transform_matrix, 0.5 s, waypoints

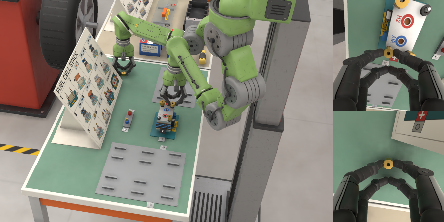R 510 -242 13, 0 1 -100, 97 26 1, 14, tips 18 -15 147, 18 16 147, -18 5 143, -18 -7 144. L 253 2 93, 1 0 -100, 98 21 1, 14, tips 19 15 146, 18 -16 146, -18 -6 143, -18 6 143. Base. Camera 117 1385 1296, 8 -73 -67, -99 -16 5
right matrix: -0.260 0.966 0.004 0.510 0.966 0.260 0.007 -0.242 0.005 0.006 -1.000 0.013; gripper: 0.014; thumb: 0.018 -0.015 0.147; index: 0.018 0.016 0.147; middle: -0.018 0.005 0.143; ring: -0.018 -0.007 0.144
left matrix: -0.207 0.978 0.008 0.253 0.978 0.207 -0.001 0.002 -0.002 0.008 -1.000 0.093; gripper: 0.014; thumb: 0.019 0.015 0.146; index: 0.018 -0.016 0.146; middle: -0.018 -0.006 0.143; ring: -0.018 0.006 0.143
base: 0.000 0.000 0.000

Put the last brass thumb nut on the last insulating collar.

right matrix: -0.260 0.966 0.005 0.511 0.966 0.260 0.006 -0.242 0.005 0.006 -1.000 0.013; gripper: 0.000; thumb: 0.018 -0.007 0.144; index: 0.018 0.005 0.143; middle: -0.018 0.006 0.142; ring: -0.018 -0.008 0.143
left matrix: 0.805 0.593 0.003 0.235 0.593 -0.805 -0.004 0.010 0.000 0.005 -1.000 0.092; gripper: 0.000; thumb: 0.018 0.003 0.141; index: 0.018 0.002 0.139; middle: -0.018 0.001 0.140; ring: -0.018 -0.001 0.140
